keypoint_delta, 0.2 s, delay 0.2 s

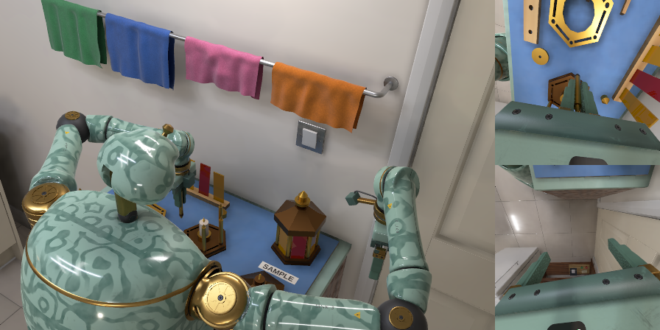R 333 845 799, 1 100 0, 33 0 94, 110. L -166 996 1144, -1 100 0, 47 0 88, 11. Base. Camera 1119, 2 60 80, 100 -4 0

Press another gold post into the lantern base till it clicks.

R500500500500500500500500500 L569514504496499491507500510 B500500500
